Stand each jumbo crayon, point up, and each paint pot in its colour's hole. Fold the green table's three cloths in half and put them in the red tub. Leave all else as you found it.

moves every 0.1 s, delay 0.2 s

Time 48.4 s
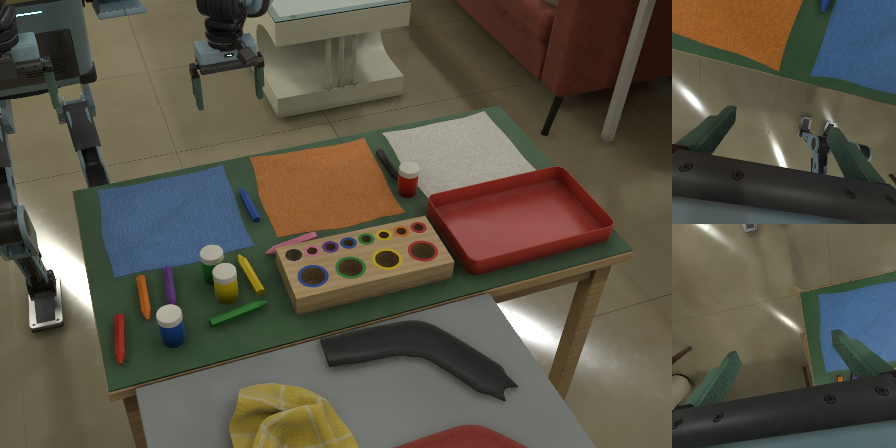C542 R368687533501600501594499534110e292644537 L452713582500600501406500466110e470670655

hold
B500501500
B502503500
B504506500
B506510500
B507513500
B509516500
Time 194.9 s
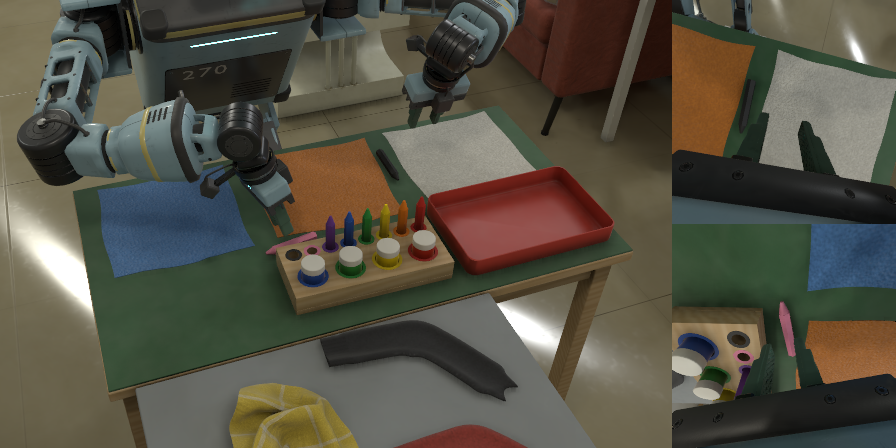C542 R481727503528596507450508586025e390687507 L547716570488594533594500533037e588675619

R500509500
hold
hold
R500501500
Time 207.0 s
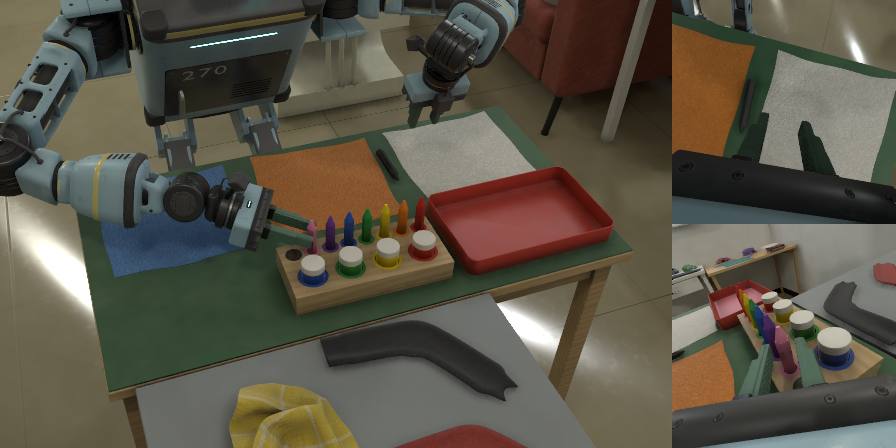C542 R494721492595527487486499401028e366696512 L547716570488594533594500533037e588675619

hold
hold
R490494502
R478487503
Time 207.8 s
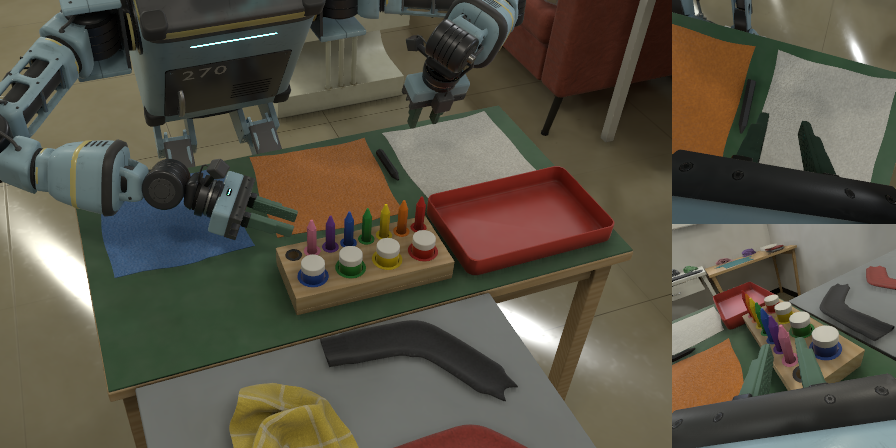C542 R484713493595528486485500401029e358692513 L547716570488594533594500533037e588675619

R483497503505510512500
R484501503505511513500
R485502503506511513500
R485503503506511513503
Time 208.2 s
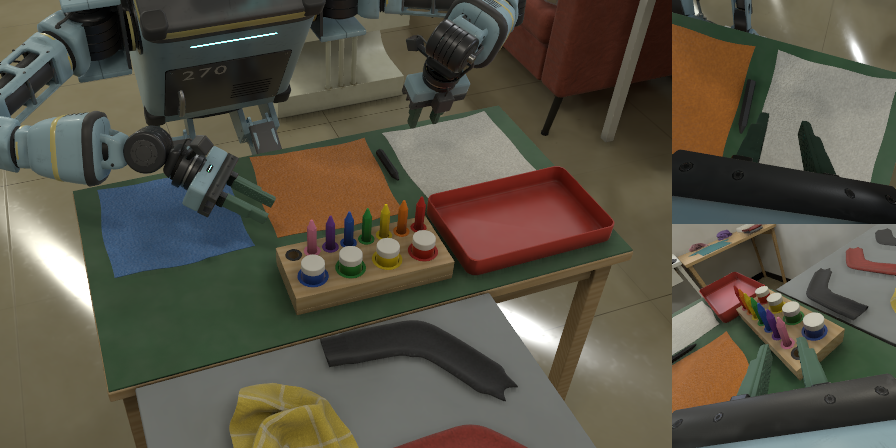C542 R475710495587544477473504404031e351686516 L547716570488594533594500533037e588675619

R486504504506511513500
R485503504506511513500
R485503504506511513500
R484503505506512512500e509485496
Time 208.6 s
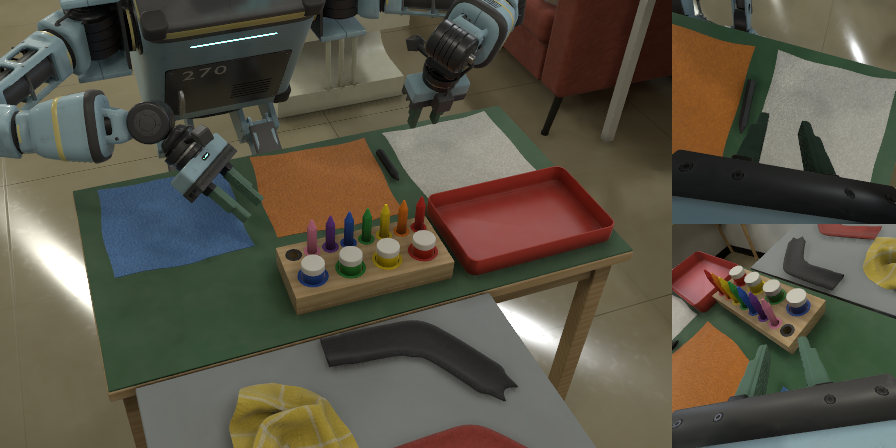C542 R468711497572562468456505410034e352682515 L547716570488594533594500533037e588675619

R484504505506513511500
R483504504507513510503
R483504505507514508500
R483503505507515506500
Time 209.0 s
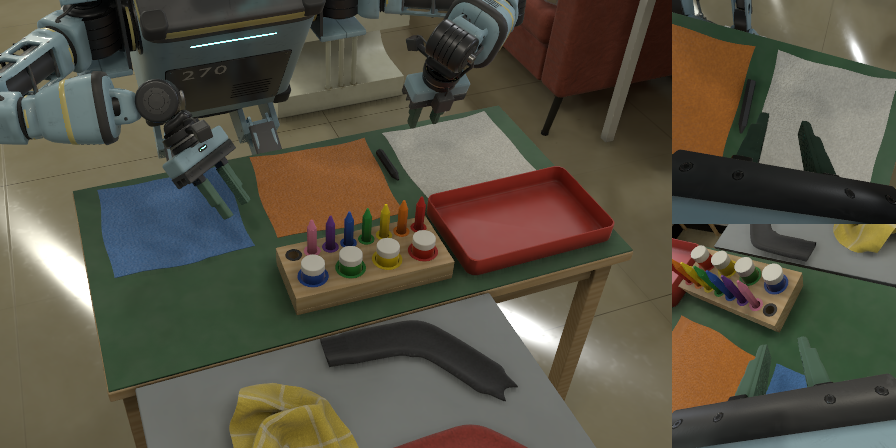C542 R461713499554576463439504421035e355676513 L547716570488594533594500533037e588675619

R484504505507516504500
R484504504506516502500
R484504504506516501500
R484504504507517500503e497497501
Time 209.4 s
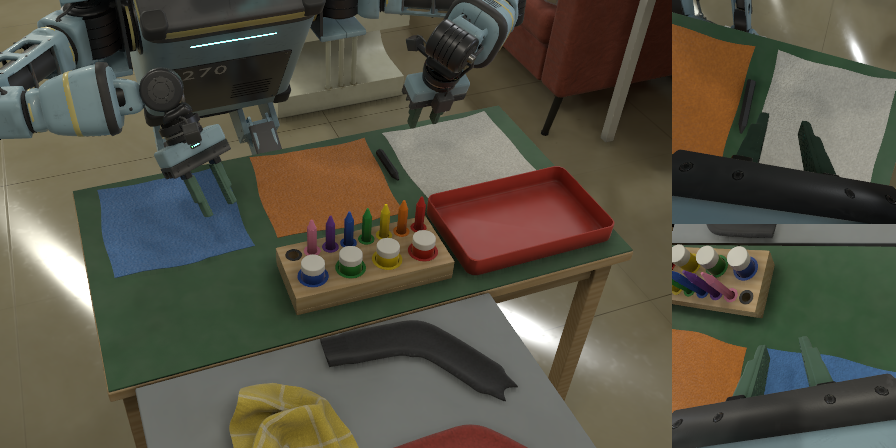C542 R454714501539584461422507437037e357674513 L547716570488594533594500533037e588675619

R484504504506517499500e496496502
R485503504506516499500
R485503505506516499500
R484505505506517499500
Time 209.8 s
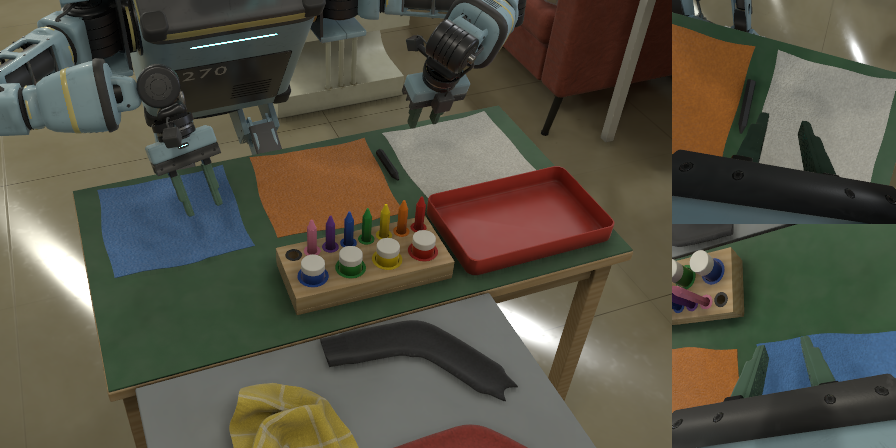C542 R447716503529587460409512460040e355674513 L547716570488594533594500533037e588676619

R484504504506517499500
R485504504506516500500
R485504505506516500500
R485504505506517499503
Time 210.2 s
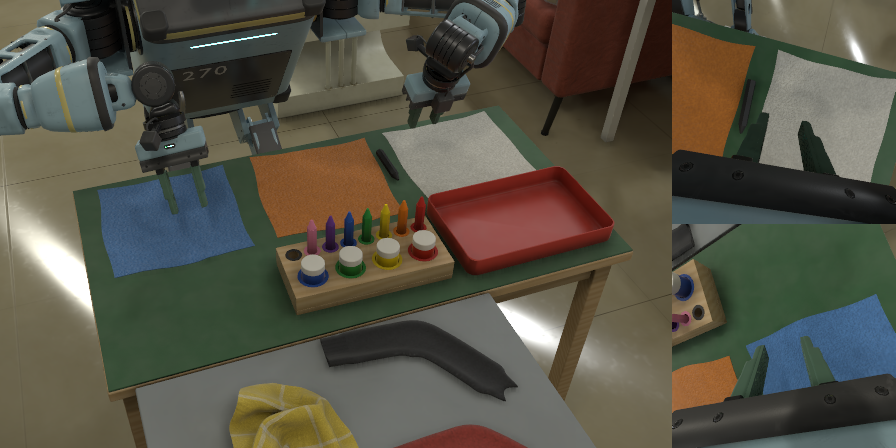C542 R440717505521590462402516485040e353674514 L547716570488594533594500533037e588675619

R485503505506517499500
R485503505506516499500e493497504
R484504505506517499500
R484504505506517499500
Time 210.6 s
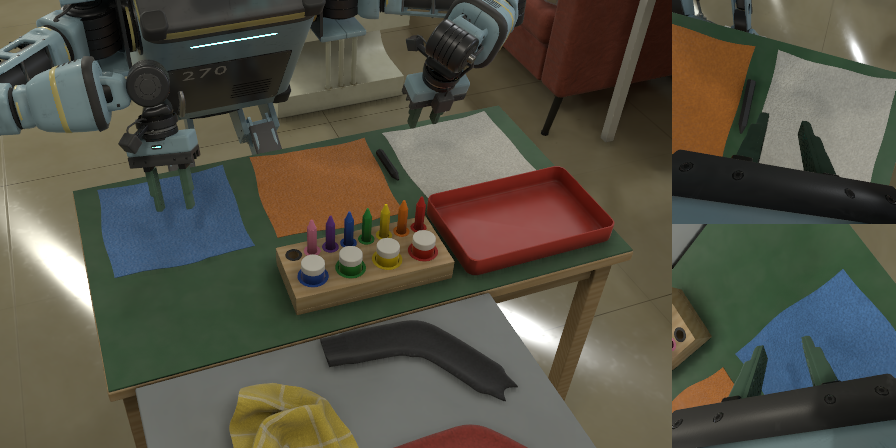C542 R434719507513593466402518511043e351675515 L547716570488594533594500533037e588675619

R485505506506516499500
R485504506506516499500
R485503506506517500500
R485503505506517499503
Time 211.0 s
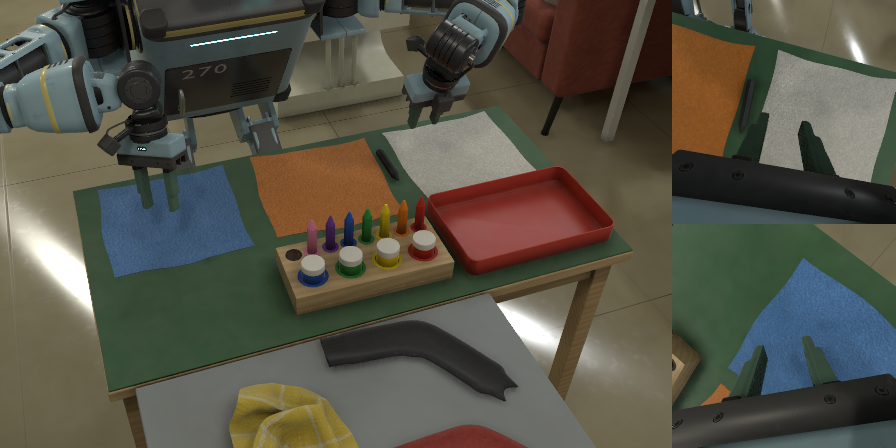C542 R427721510507596472409518537043e347675517 L547716570488594533594500533037e588675619

R486504505506516499500
R485504506506516499500
R485503506506517499500
R486503506506517499500
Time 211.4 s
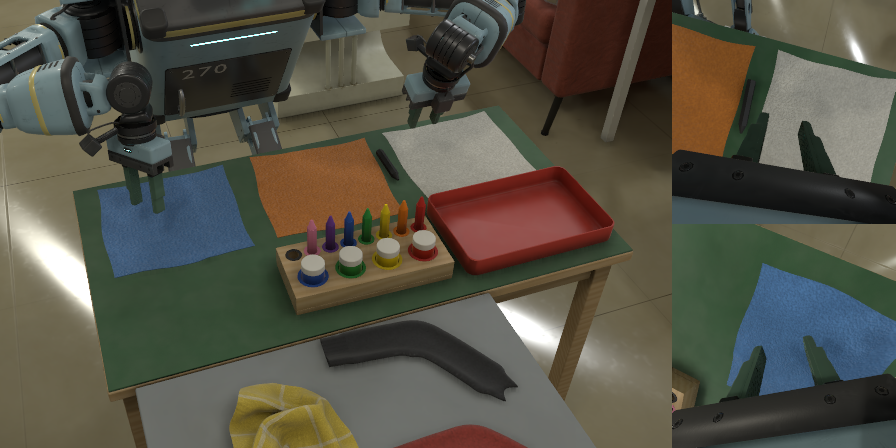C542 R420722512502598480422514560046e343676520 L547716570488594533594500533037e588675619

R486504505506516499500
R486504505506516499500
R486504506506517499500
R486503506506516499500e487498510
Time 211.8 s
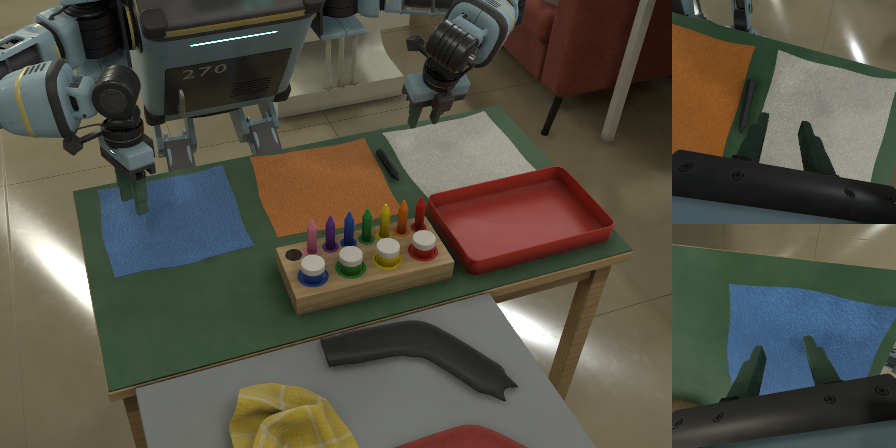C542 R414724515500599489440509579046e338677523 L547716570488594533594500533037e588675619

R488502505505514500500
R490502504505512500500
R492502503504509499500
R494502502502506500500
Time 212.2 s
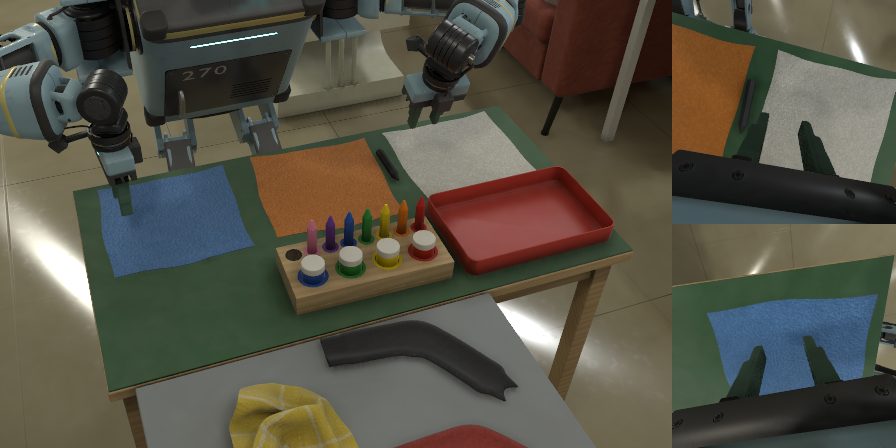C542 R408725517499600497460502591046e333677527 L547716570488594533594500533037e588675619

R497501502501504500500
hold
hold
hold
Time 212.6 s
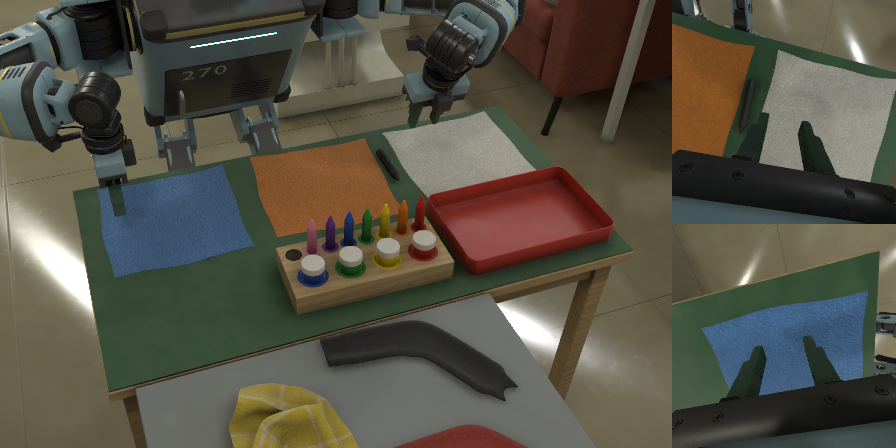C542 R406726518500600500468500595046e330678529 L547716570488594533594500533037e588675619

L492507495499500500496
L483515489
L475521484499500499496
L472525481498500499500
L476526484498500499497
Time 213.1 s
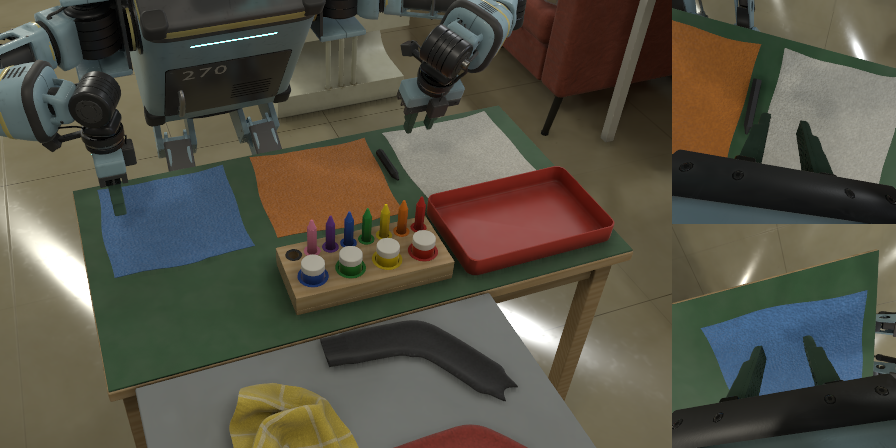C542 R406726518500600500468500595046e330678529 L543719568488594532594501533033e588676616

L483526489498500500500
L491522495e497506493
L497517499
L500509500
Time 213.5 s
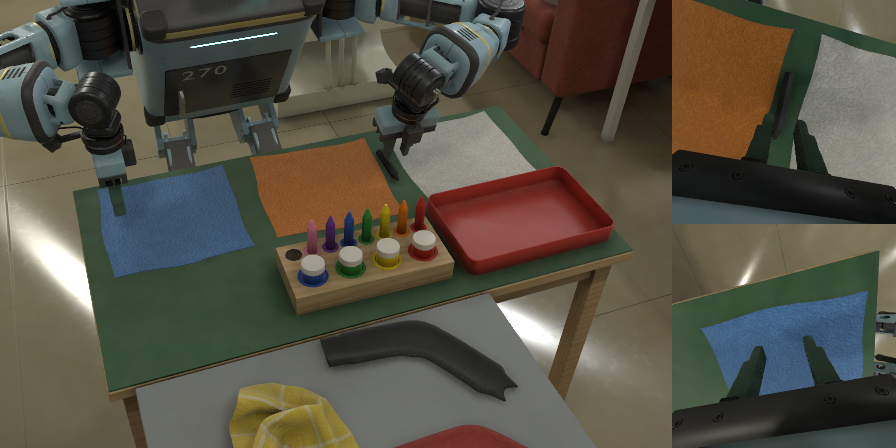C542 R406726518500600500468500595046e330678529 L533730561490595530594500533026e585681606

hold
hold
hold
L501502500500500499500
